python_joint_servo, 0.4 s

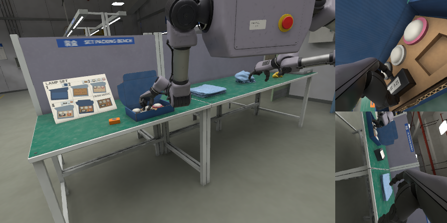R joints -35 62 130 8 -22 0, 435 -360 201, 62 -23 -75, 56 79 23, 56, tips 15 -2 124, 25 95 126, 5 43 74, -11 40 66, -27 37 59. L joints 18 -1 73 -42 -75 27, 526 378 39, -28 39 -88, -85 -53 4, 22, tips 14 -20 124, 22 -69 126, 5 -45 63, -12 -43 56, -28 -41 51. Torso joints 499. Base. Camera -589 381 410, 93 -13 -33, -16 -98 -7
right.servo_j([-0.606, 1.078, 2.271, 0.139, -0.392, -0.001])
right.gripper.move(0.056)
right.move_thumb(0.015, -0.002, 0.124)
right.move_index(0.025, 0.095, 0.126)
right.move_middle(0.005, 0.043, 0.074)
right.move_ring(-0.011, 0.040, 0.066)
right.move_little(-0.027, 0.037, 0.059)
left.servo_j([0.320, -0.025, 1.274, -0.734, -1.302, 0.477])
left.gripper.move(0.022)
left.move_thumb(0.014, -0.020, 0.124)
left.move_index(0.022, -0.069, 0.126)
left.move_middle(0.005, -0.045, 0.063)
left.move_ring(-0.012, -0.043, 0.056)
left.move_little(-0.028, -0.041, 0.051)
torso.move(0.499)
base.move(0.000, 0.000, 0.000)

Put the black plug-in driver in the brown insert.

right.servo_j([-0.606, 1.077, 2.272, 0.140, -0.392, -0.002])
right.move_index(0.024, 0.095, 0.126)
right.move_ring(-0.011, 0.040, 0.065)
right.move_little(-0.027, 0.038, 0.058)
left.servo_j([0.320, -0.025, 1.274, -0.735, -1.303, 0.475])
left.gripper.move(0.024)
left.move_thumb(0.014, -0.019, 0.124)
left.move_index(0.022, -0.071, 0.126)
